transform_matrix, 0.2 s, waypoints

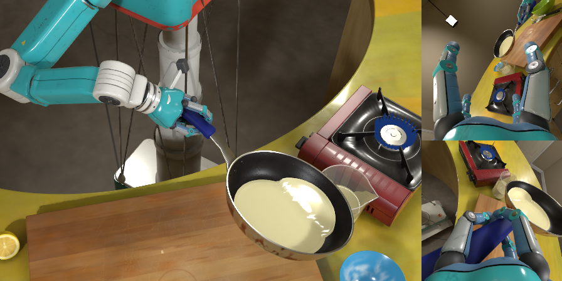R 318 -409 291, 64 48 -59, 44 -87 -22, 1, tips 0 -7 121, 12 0 120, 0 8 122, 5 0 118. L 377 121 397, 33 -94 -7, -94 -33 1, 126, tips 0 73 123, 73 0 123, 0 -73 123, -73 0 123. Camera 715 -1128 1268, -29 55 -78, 86 51 4
right matrix: 0.623 0.444 0.644 0.318 0.119 -0.867 0.483 -0.409 0.773 -0.224 -0.593 0.291; gripper: 0.001; thumb: 0.000 -0.007 0.121; index: 0.012 0.000 0.120; middle: 0.000 0.008 0.122; ring: 0.005 0.000 0.118
left matrix: 0.032 -0.943 0.330 0.377 -0.064 -0.332 -0.941 0.121 0.997 0.009 -0.070 0.397; gripper: 0.126; thumb: 0.000 0.073 0.123; index: 0.073 0.000 0.123; middle: 0.000 -0.073 0.123; ring: -0.073 0.000 0.123

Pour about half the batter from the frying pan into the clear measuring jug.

right matrix: 0.611 0.497 0.616 0.330 0.254 -0.860 0.442 -0.397 0.750 -0.114 -0.652 0.314; gripper: 0.000; thumb: 0.000 0.018 0.101; index: -0.020 0.000 0.093; middle: 0.000 -0.030 0.086; ring: 0.034 0.000 0.086
left matrix: 0.030 -0.943 0.330 0.376 -0.063 -0.332 -0.941 0.122 0.998 0.007 -0.070 0.398
